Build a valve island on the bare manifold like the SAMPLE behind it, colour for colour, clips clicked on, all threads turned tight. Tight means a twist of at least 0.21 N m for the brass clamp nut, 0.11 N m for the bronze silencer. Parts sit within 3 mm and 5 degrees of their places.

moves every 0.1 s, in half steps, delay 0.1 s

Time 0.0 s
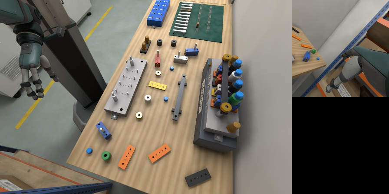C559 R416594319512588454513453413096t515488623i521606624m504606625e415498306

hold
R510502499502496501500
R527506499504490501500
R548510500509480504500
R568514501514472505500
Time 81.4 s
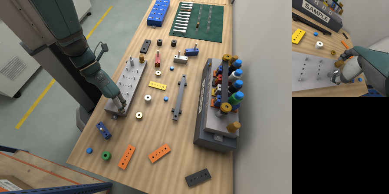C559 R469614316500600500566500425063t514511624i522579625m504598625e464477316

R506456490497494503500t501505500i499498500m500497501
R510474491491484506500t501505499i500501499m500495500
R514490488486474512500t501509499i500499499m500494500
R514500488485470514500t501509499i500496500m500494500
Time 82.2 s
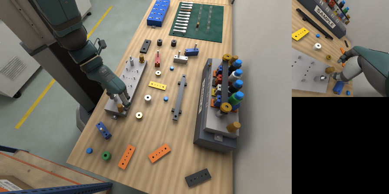C559 R473610312490598485583500445040t515521625i521571626m504581625e465472318

R502536500t500503500m500488500
R500536500t501516496i500489497m500496499
R500530500t500501500i500499500m500496500
R500518500t500509498i500494499m500496499
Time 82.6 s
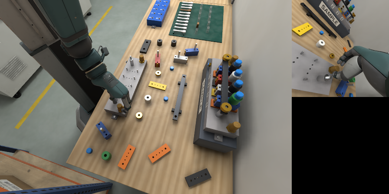C559 R473617312490598484584500446022t516531623i521564624m504572625e467479317

Rt499493501i500505501m500497500
Rt499495501
Rt499493501
Rt500503500i500497500m500496500
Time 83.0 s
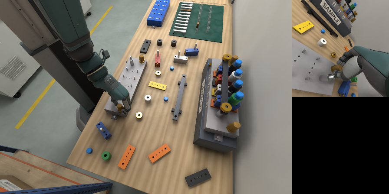C559 R473618312490598484584500446028t515525624i521568625m504569625e467480317

Rt500505500
Ri500496500m500496500
Rt500504500i500496500m500496500
Rt500504500i500496500m500496500
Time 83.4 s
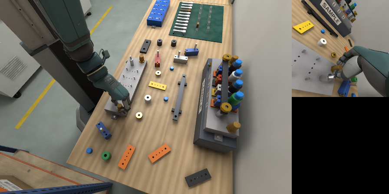C559 R473618312490598484584500446019t515530624i521564625m504564625e467480317

Rt500501500i500496500m500496500
Rt500499500i500501500m500496500
Rm500498500
Rt501512497i500493498m500498499
Rt502521493i499487496m500495497
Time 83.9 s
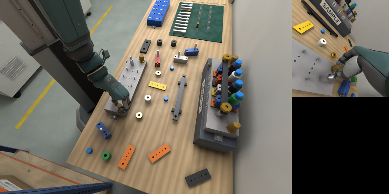C559 R473618312490598484584500446017t515530624i521562625m504560625e467480317

Rt501514496i499491498m500496498
Rt501516495i499490497m501495498
Rt502518494i500488496
Rt502520493i500487495m501494497
Rt502522492i499487495m500493497
R500500500502502500500i498486495
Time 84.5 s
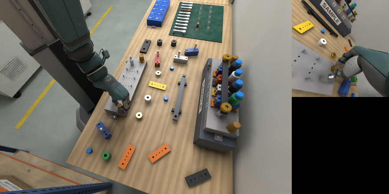C559 R473618312490598484584500446012t515532624i522560625m504560625e467480317

R500500498507510496500t503525491i498485494m500492497
R499500496512520491500i499484494
R499498496514526488500t504526490
R499498494514528488500t505529488i499482492m501490496
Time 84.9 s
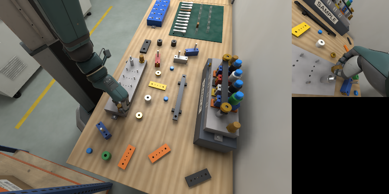C559 R473618312494600494575500434012t513533624i521559625m504560625e466480316

R499500494513528486500
R497500495513528486500i499483493
R497498495513528486500t508529488
R495500495511528485500
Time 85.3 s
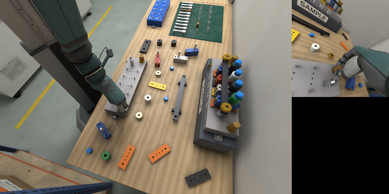C559 R473618312504600503561500420012t511532624i520558625m504560625e465480315

R495500495511528485500
R495500495511528485500
R495500495510528483500t510529488
R493500498510530481500
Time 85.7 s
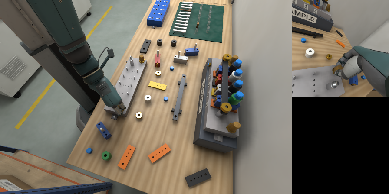C559 R473618311516598508544500410012t511532624i520558625m505560625e463481314

R493500498509530479500
R493500498508526482500t511530488
R495500497505518488500
R496500499t512530488
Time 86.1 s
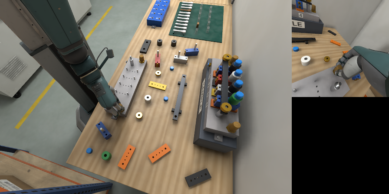C559 R473618311527596509531500405012t510532624i520558625m505561625e462484313

hold
Rt513530487
hold
hold
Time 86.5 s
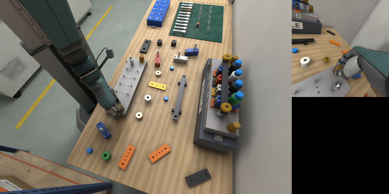C559 R473618311528596509530501405012t511532624i521558625m505561625e462484313

hold
hold
Rt514530487
hold
hold
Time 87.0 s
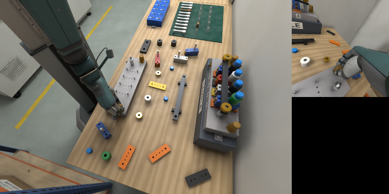C559 R473618311528596509530500405012t512532624i521558625m505560625e462484313

R500500500500500500500
hold
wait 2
R500500500500500500500
hold
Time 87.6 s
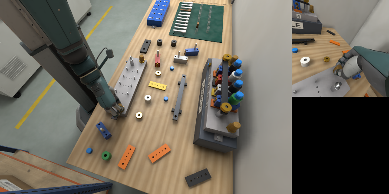C559 R473618311528596509531500405012t513533624i521558625m504561625e462484313

hold
Rt514530487m500490496
Rt510522492i500488495m500493497
Rt503506499i500496499m500498500
Rt500499500i500501500m500501500
Rt500497500i499503500m500503500
Rt500495500i499506500m500505500
Rt502494500i500508500m500508500
